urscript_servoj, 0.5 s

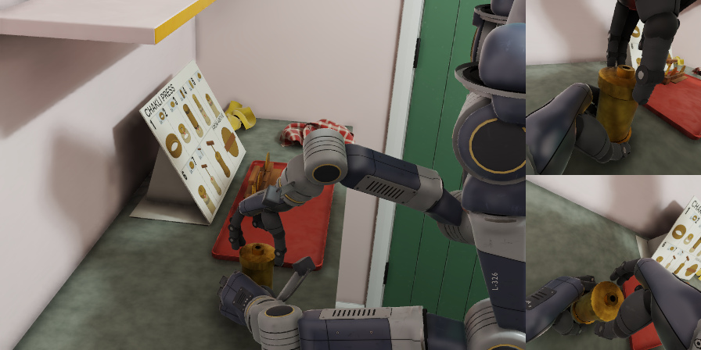R joints -82 32 45 90 -51 -87 44, 431 60 918, -1 0 -100, 96 -28 -1, 74, tips 15 2 124, 24 91 125, 6 91 125, -10 40 66, -22 39 59. L joints -3 -6 11 83 75 -57 -39, 429 58 824, 1 -79 -61, -96 17 -23, 58, tips 15 -10 125, 21 -81 125, 4 -85 125, -12 -82 122, -27 -80 109. Torso joints 638. Base. Camera 121 926 1511, 30 -85 -44, -94 -35 3
servoj([-1.4381, 0.5610, 0.7882, 1.5726, -0.8865, -1.5107, 0.7749]) # right
rq_move(60) # right
set_thumb([0.015, 0.002, 0.124]) # right
set_index([0.024, 0.091, 0.125]) # right
set_middle([0.006, 0.091, 0.125]) # right
set_ring([-0.010, 0.040, 0.066]) # right
set_little([-0.022, 0.039, 0.059]) # right
servoj([-0.0512, -0.1113, 0.1835, 1.4529, 1.3111, -0.9929, -0.6764]) # left
rq_move(100) # left
set_thumb([0.015, -0.010, 0.125]) # left
set_index([0.021, -0.081, 0.125]) # left
set_middle([0.004, -0.085, 0.125]) # left
set_ring([-0.012, -0.082, 0.122]) # left
set_little([-0.027, -0.080, 0.109]) # left
set_torso([0.638])
set_base([0.000, 0.000, 0.0000])

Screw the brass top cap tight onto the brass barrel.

servoj([-1.1816, 0.4178, 0.7686, 1.7347, -0.0550, -1.4332, -0.4004]) # right
rq_move(58) # right
set_thumb([0.015, 0.002, 0.125]) # right
set_ring([-0.010, 0.041, 0.066]) # right
servoj([-0.0510, -0.1116, 0.1830, 1.4509, 1.3146, -0.9914, -0.6815]) # left
rq_move(140) # left
set_thumb([0.014, -0.026, 0.123]) # left
set_index([0.021, -0.073, 0.124]) # left
set_middle([0.004, -0.078, 0.124]) # left
set_ring([-0.011, -0.080, 0.121]) # left
set_little([-0.028, -0.079, 0.109]) # left
